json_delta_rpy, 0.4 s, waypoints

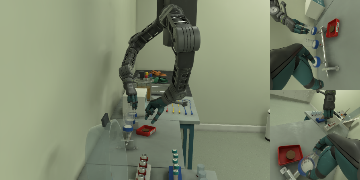R 258 20 166, 0 -1 -100, -36 93 -1, 58, tips 15 10 125, 23 83 126, 7 83 125, -10 40 66. L 138 291 176, 49 29 -82, -50 86 0, 37, tips 15 -11 125, 15 -82 126, 6 -44 74, -10 -40 66. Base. Camera 61 1831 718, 10 -97 -24, -99 -10 1

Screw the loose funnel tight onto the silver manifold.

{"right": {"position": {"x": -0.7, "y": 2.9, "z": 0.5}, "rotation": {"roll": 0.4, "pitch": 0.5, "yaw": 30.5}, "thumb": {"thumb_x": -0.1, "thumb_y": -0.1, "thumb_z": -0.5}, "index": {"index_x": 0.0, "index_y": 0.6, "index_z": 0.0}, "middle": {"middle_x": -0.8, "middle_y": 0.7, "middle_z": 0.0}, "ring": {"ring_x": 0.0, "ring_y": 0.0, "ring_z": 0.1}}, "left": {"position": {"x": -0.3, "y": 0.4, "z": -0.1}, "thumb": {"thumb_x": 0.0, "thumb_y": -0.1, "thumb_z": 0.0}, "index": {"index_x": 0.1, "index_y": -0.7, "index_z": 0.0}, "middle": {"middle_x": 0.0, "middle_y": 0.0, "middle_z": 0.1}, "ring": {"ring_x": 0.0, "ring_y": -0.1, "ring_z": -0.4}}}
